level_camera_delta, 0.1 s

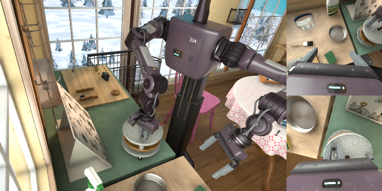R 74 677 639, 0 100 0, -78 0 63, 16. L 304 579 457, -56 83 -8, -13 0 99, 110. Base. Camera 836, 6 57 82, 99 -11 0

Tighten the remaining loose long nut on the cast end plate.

R498500500500557501484 L499498499500500500500 B500500500
